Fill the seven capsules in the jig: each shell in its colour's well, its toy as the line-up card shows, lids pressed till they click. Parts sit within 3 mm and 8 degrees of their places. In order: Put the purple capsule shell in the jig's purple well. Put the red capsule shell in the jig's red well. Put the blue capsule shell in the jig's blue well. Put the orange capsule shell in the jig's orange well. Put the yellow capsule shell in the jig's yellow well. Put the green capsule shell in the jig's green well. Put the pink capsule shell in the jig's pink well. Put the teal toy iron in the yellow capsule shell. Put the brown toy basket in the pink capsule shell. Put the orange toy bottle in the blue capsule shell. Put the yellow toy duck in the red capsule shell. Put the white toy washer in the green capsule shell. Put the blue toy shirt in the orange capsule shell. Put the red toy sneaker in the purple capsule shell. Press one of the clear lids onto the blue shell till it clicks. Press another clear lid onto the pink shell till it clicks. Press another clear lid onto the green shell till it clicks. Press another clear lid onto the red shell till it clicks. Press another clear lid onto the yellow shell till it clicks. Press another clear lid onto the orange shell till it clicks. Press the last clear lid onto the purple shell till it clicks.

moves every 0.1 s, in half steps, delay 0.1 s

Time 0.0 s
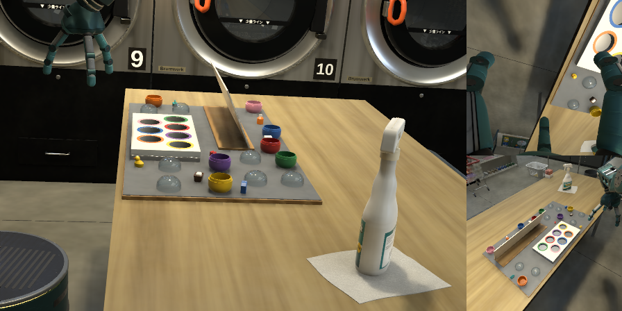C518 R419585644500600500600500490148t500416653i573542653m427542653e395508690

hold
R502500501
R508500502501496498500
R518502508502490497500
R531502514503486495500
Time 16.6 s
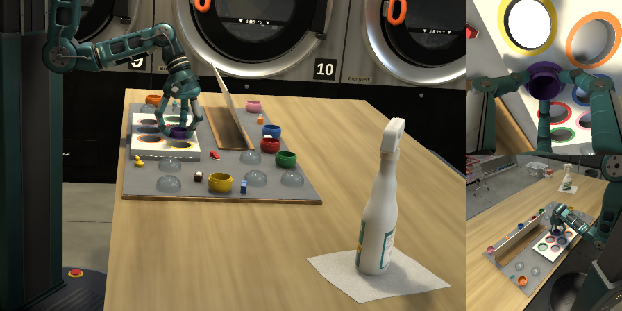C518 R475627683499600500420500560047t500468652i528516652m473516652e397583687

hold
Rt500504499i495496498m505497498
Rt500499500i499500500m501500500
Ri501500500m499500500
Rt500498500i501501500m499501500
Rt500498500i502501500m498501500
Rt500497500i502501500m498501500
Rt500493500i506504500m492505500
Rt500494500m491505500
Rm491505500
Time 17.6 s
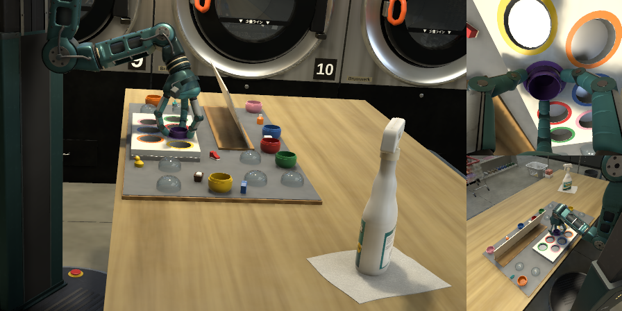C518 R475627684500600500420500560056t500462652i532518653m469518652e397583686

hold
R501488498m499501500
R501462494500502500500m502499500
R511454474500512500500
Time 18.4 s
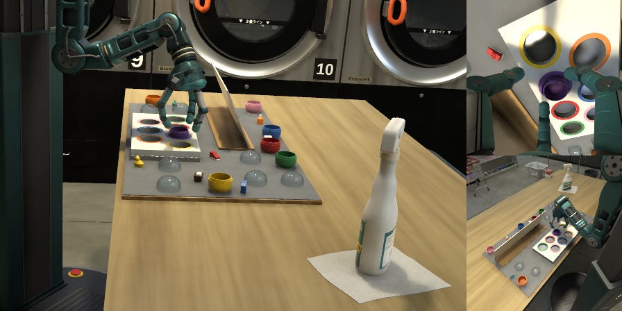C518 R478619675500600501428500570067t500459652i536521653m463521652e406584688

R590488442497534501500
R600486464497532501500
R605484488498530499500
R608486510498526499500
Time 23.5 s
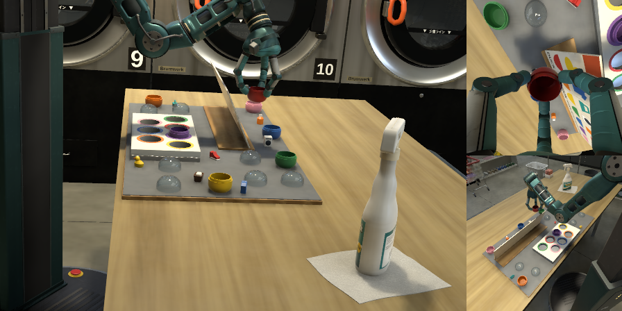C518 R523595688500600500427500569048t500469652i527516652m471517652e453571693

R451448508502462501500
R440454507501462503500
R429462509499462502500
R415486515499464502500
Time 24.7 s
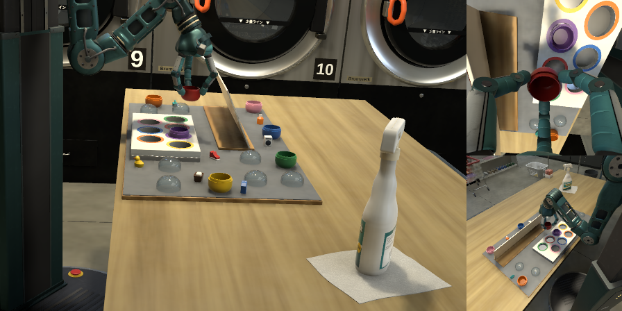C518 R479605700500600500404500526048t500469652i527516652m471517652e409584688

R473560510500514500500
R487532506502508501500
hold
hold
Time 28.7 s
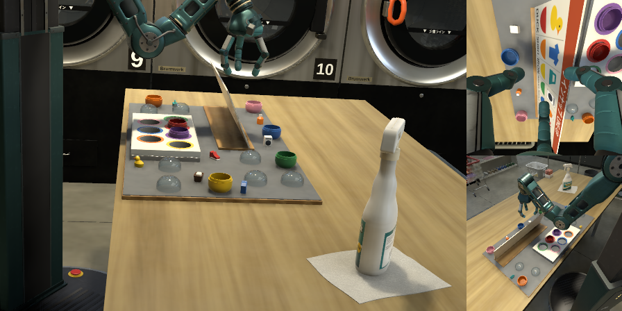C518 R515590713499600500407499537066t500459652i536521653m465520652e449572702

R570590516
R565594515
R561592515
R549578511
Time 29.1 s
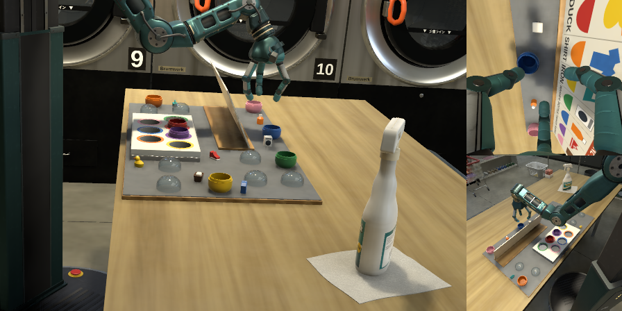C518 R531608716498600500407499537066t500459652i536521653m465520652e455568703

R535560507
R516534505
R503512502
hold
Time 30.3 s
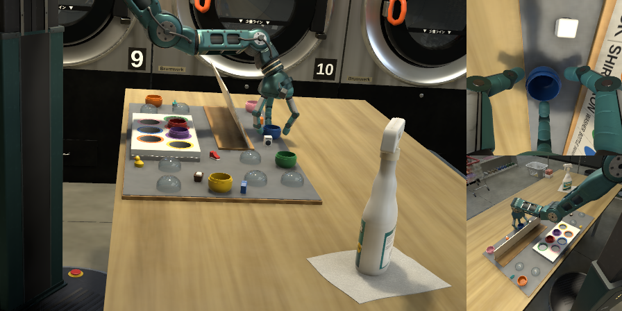C518 R538630718500600500407500536066t500459652i536521653m465520652e459565704

hold
R500500500t500503500i497499500m502499500
Rt500505500i496497500m504498500
Rt500505500
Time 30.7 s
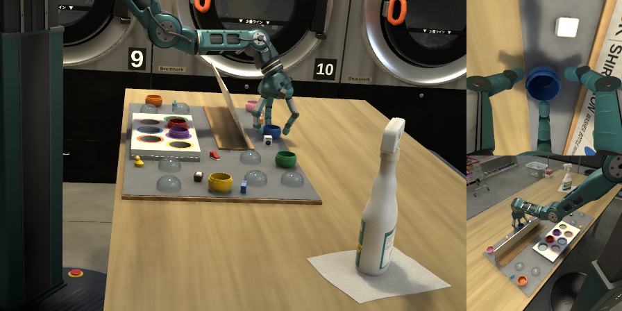C518 R538630718500600500407500536065t500459652i536521653m465520652e459565704

Rt500505500i495497500m504498500
Rt500505500i495497500m504498500
Rt500505500m504498500
Rt500505500i495497500m504498500
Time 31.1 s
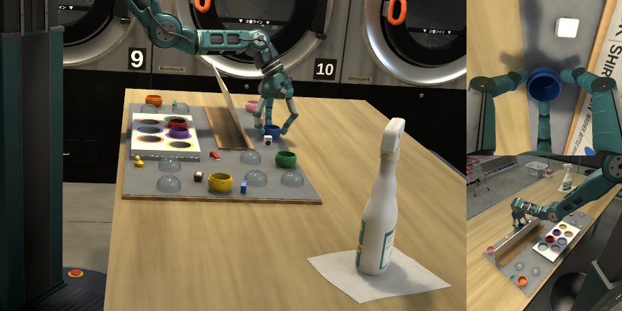C518 R538630718500600500407500536053t500466652i530517653m469518652e459565704

Rt500502499i496498499m503498499
Rt500505498i492495497m507496498
Rt500509497i488493495m512493496
Ri489494496
Rm511494496
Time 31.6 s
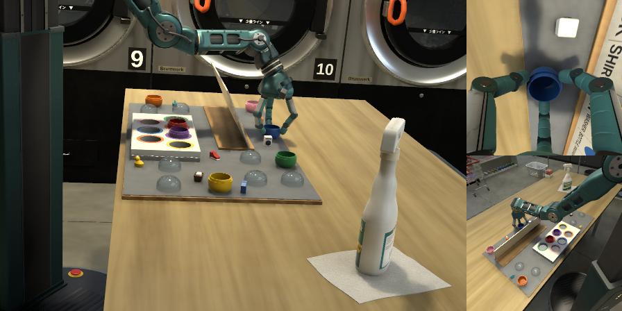C518 R538630718500600500407500536049t500468652i528516652m471517652e459565704

R500496500
R496472500500498500500
R490444497500494500500
R476420493500486500500
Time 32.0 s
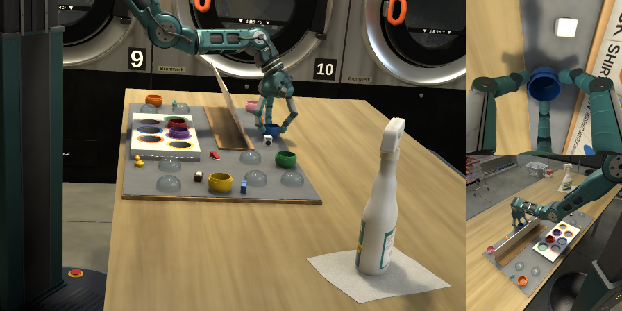C518 R538629718500600500407500536048t500468652i528516652m471516652e458566704

R460408488500480500500
R448404486500478500500
R443406482499480502500
R440408480499482502500
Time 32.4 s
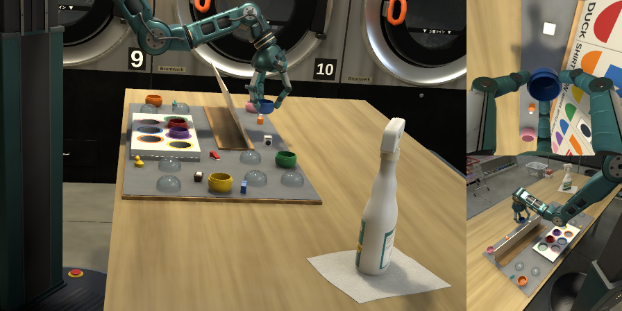C518 R530609716501600500403501523048t500468652i528516652m471516652e452570701

R436412478501484503500
R428418476501488503500
R423426473499494502500
R413446470
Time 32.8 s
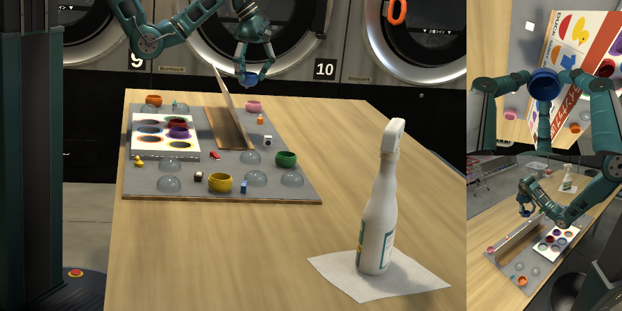C518 R516590711501600500401501512048t500468652i528516652m472516652e448573699

R407468466499504502500
R406506463500510504500
R409540465500514504500
R415562466499520502500
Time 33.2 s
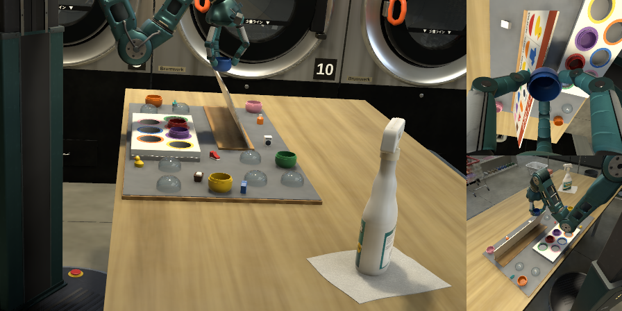C518 R497583705501600500401501514048t500468652i528516652m472516652e439577696

R421570469500524500500
R421572472499530502500
R421568472499534502500
R425562474500536500500
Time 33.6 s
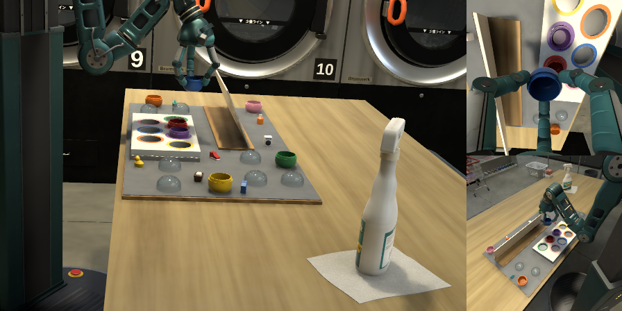C518 R479597698500600500405500531048t500468652i528516652m472516652e415584690

R429556479500536500500
R435554480499536502500
R440552483499536502500
R452546488500534500500
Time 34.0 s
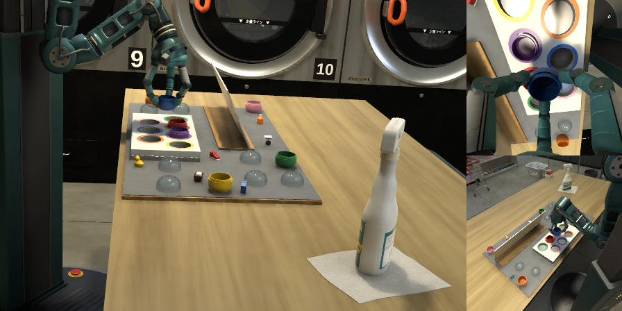C518 R465609694500600500415500552048t500468652i528516652m472516652e394583683

R462538489500528500500
R479522492500516500500
R492508498500506500500
hold
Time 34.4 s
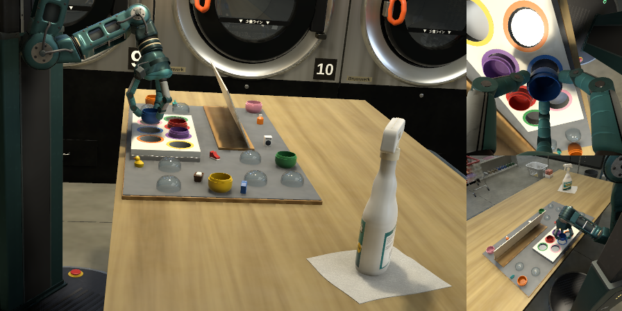C518 R455618691500600500429500570048t500468652i528516652m472516652e385580678

hold
R501518503
R499536502
R500542500
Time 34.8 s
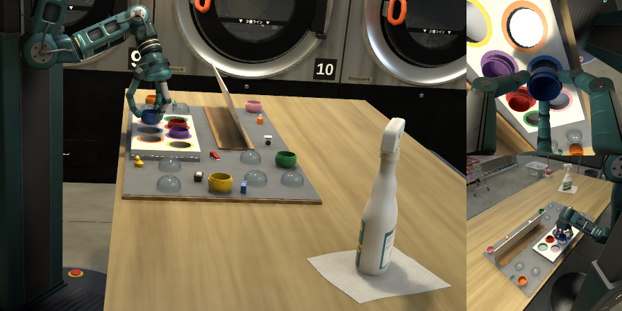C518 R455618691500600500430500571048t500468652i528516652m472516652e385580677

R500536500
R500522500
hold
hold
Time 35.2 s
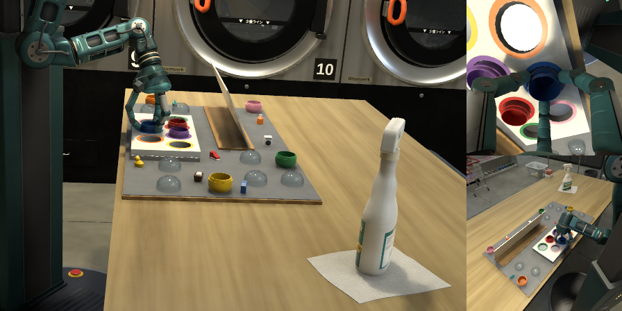C518 R455627691500600500429500571048t500468652i528516652m472516652e383579677

Rt500506498i493495498m507495498
Rt500502499i497498499m502498499
Rt500499500i501500500m499500500
Rt500499500i501501500m499501500
Rt500498500i502501500m499501500
Rt500498500i502501500m498501500
Rt500494500i505503500m495503500
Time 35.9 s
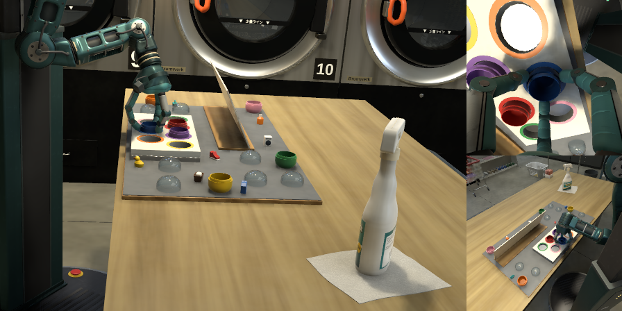C518 R455627691500600500429500571052t500466652i529517652m470518652e383579677

Rt500494500i508504500m494504500
Rt500495500i508505500
Ri506504500m496502500
R499496502m498501500
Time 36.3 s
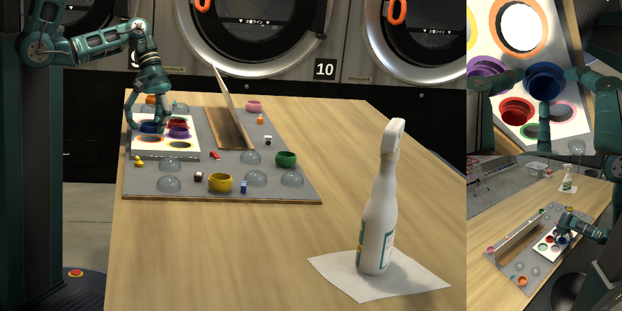C518 R455627691500600500429500571066t500459652i537521652m464521652e383579677

R500474504500498500500i500500501
R500454512500494500500i498499500m501500500
R497460540500482500500
R494478569500468500500i498499500
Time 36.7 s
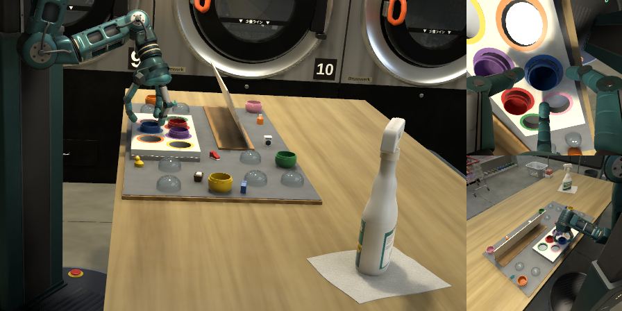C518 R455621693500600500427500568068t500459652i537522653m463521652e384580677

R493490582500462500500
R494496585502462501500
R493498586501462503500
R495498587502462501500
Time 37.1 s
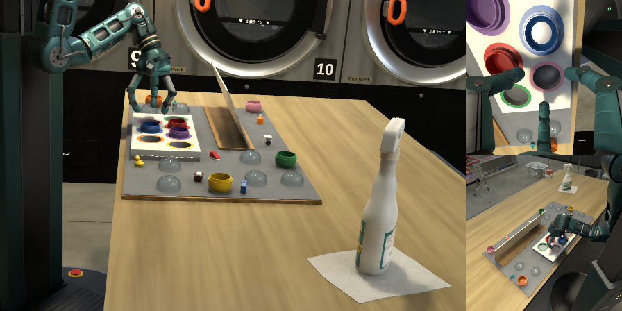C518 R454619711500600500411500546067t500459652i536521653m464521652e393581673

R493498586502462501500
R493500586502462501500
R493500586502462501500
R493500586500462500500
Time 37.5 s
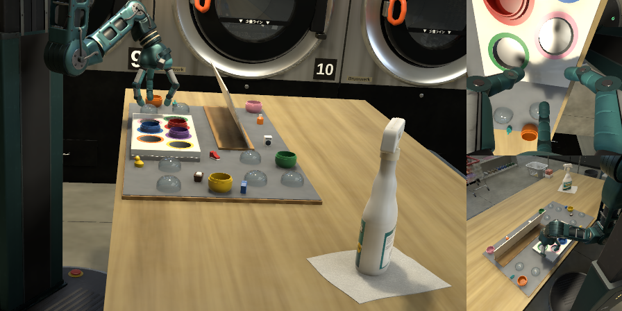C518 R452618727500600500403500522067t500459652i536521653m464521652e402583679

R493502586500462500500
R494502585502464501500
R494502585502464501500
R493504586502462501500
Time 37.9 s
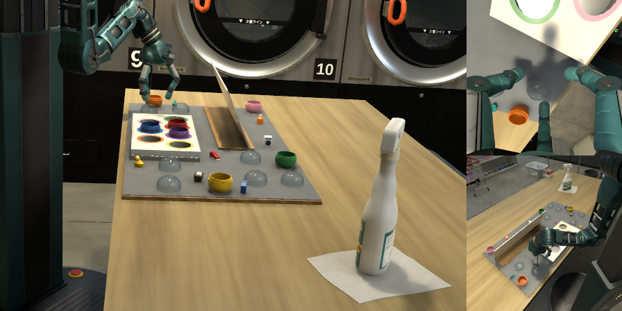C518 R451619748500600499400500491067t500459652i536521653m464521652e408584689

R493504586502462501500
R494504585503462499500
R494506585503462499500
R493506582502464501500
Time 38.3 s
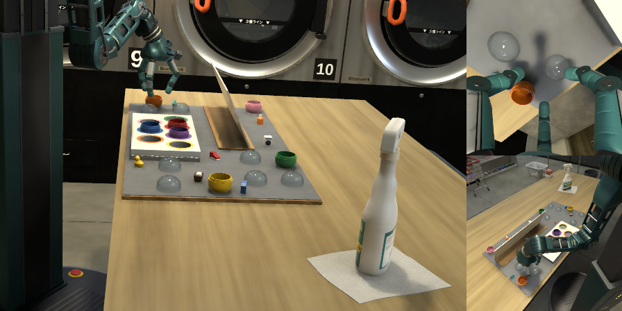C518 R449620767500600499407500463066t500459652i536521653m464521652e412583700

R494506573502468501500
R495506560502472501500
R497502533
R498500511501496498500
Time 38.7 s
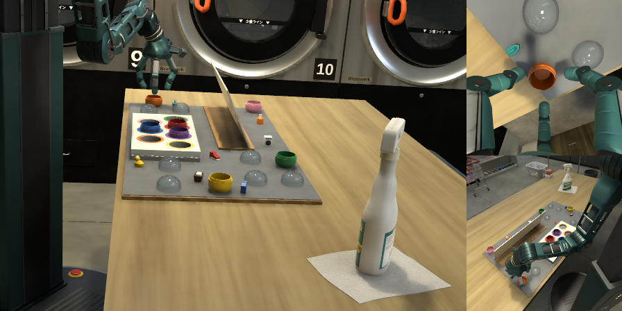C518 R448621780500600499417499445066t500459652i536521653m464521652e415581710

hold
hold
R501500498502500501500
hold
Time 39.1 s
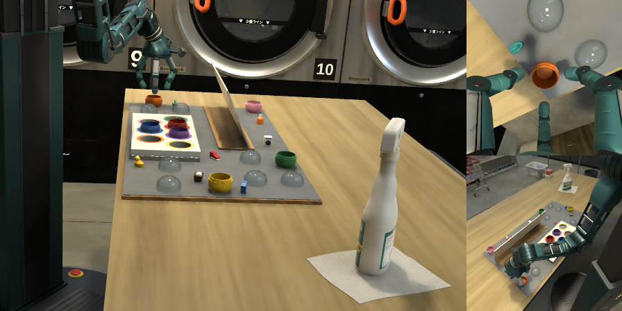C518 R448621782500600500418500443066t500459652i536521653m464521652e415580711

R498510499
R495526497
R495536497
R497538498
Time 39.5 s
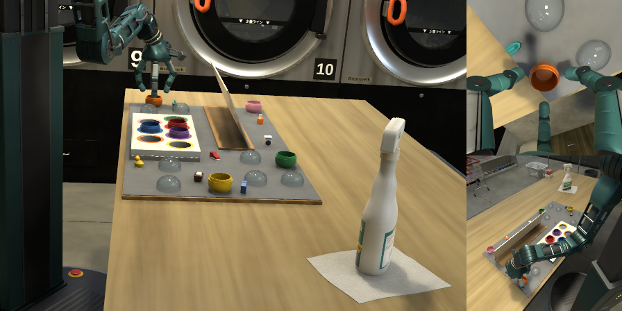C518 R448625781500600500418500443066t500459652i536521653m464521652e414581709

R498530499
R500514500
hold
hold
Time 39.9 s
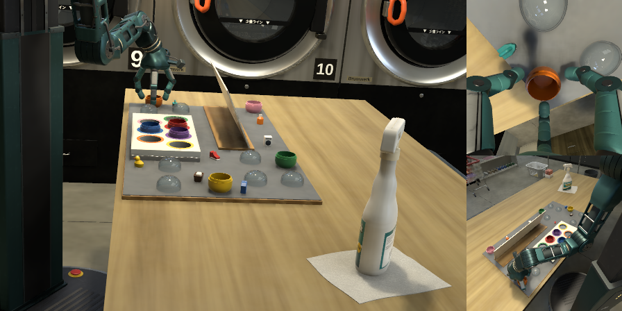C518 R447630781500600500418500443066t500459652i536521653m464521652e414581708

Rt500503500i497498500m502499500
Rt500505500i495497500m504498500
Rt500505500
Rt500505500i495497500m504498500
Rt500505500i495497500m504498500
Rt500505500m504498500
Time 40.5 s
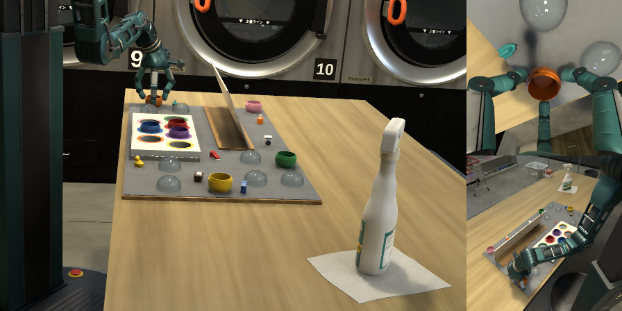C518 R447630781500600500418500443057t500464652i532518653m467519652e414581708

Rt500505500i495497500m504498500
Rt500502500i497499499m502499500
Rt500504498i493496497m506497498
Rt500508497i489494496m510494497
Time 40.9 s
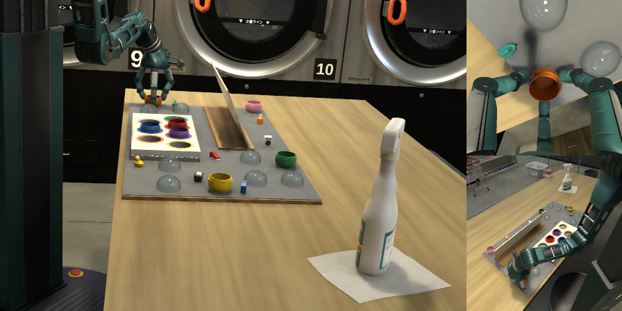C518 R447630781500600500418500443050t500468653i528516653m469518653e414581708

Rt500509497i489494496m511494496
hold
R501496498
R503474495500504500500
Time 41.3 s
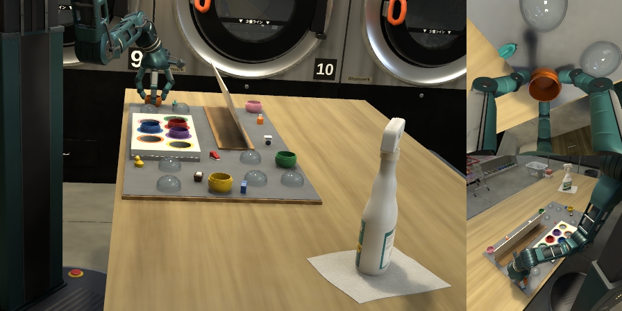C518 R447630781500600500418500443048t500469652i527516652m470517652e414581708

R505454487500510500500
R511452465500522500500
R516462445500532500500
R516474433497536501500
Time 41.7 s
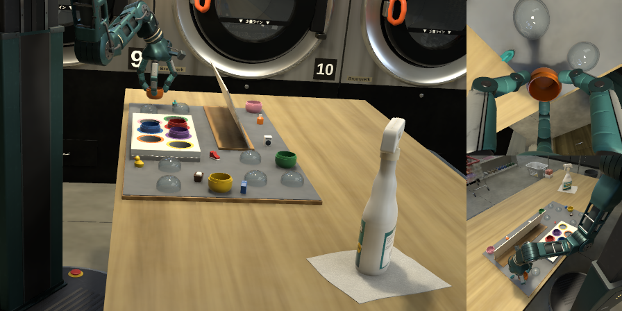C518 R449622778500600501413500450048t500469652i527516652m471517652e414581707

R517480429497538501500
R517486429500538500500
R515490428500538500500
R513492427498536499500
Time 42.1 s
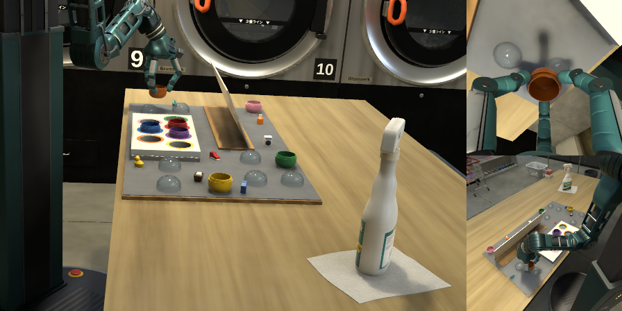C518 R453617761500600501402500479048t500469652i527516652m471517652e413583700

R513492427497536501500
R513492427497538501500
R512494426498538499500
R510494424498536499500
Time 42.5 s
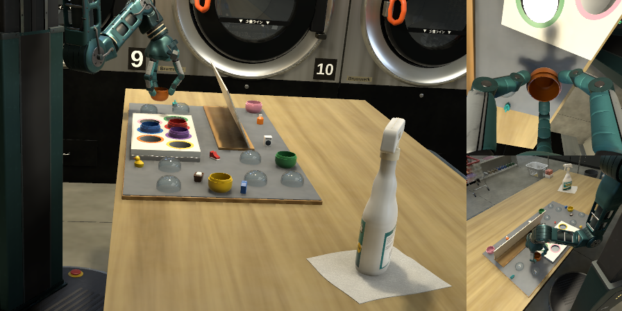C518 R455615745500600500400500507048t500469652i527516652m471517652e410584693

R510494424500536500500
R510496424500538500500
R510496424497538501500
R509496426497536501500
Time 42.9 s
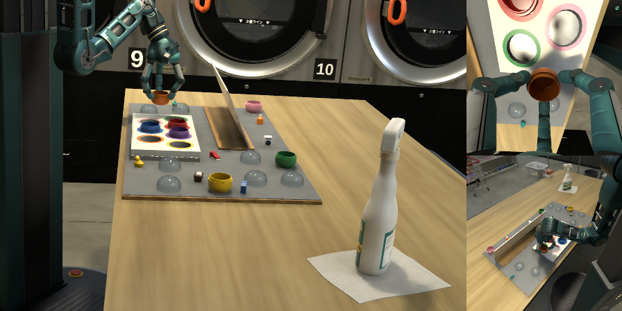C518 R457614730500600501405500531048t500469652i527516652m471517652e406584686

R509496426498536499500
R507496425498538499500
R505496424498538499500
R505496424500536500500
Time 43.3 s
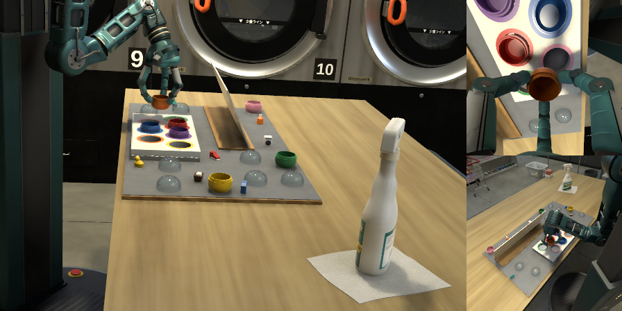C518 R459613712500600500419500559048t500469652i527516652m471517652e401583682

R504498423500536500500
R504498423497536501500
R503498425497538501500
R500498426498538499500
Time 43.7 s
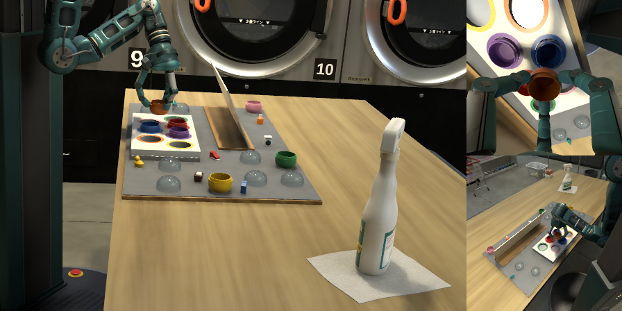C518 R460613695500600501438499579048t500469652i527516652m471517652e396583681

R498502425498536499500
R495510425497536501500
R491516429497536501500
R491522441498532499500
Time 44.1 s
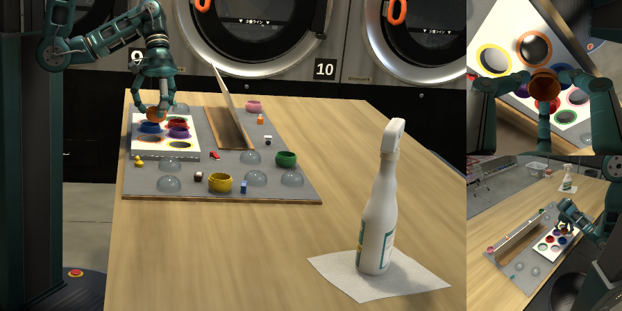C518 R459614679500600501462499593048t500469652i527516652m471517652e393583685

R491526453498528499500
R495518474
R498506492500506500500
hold
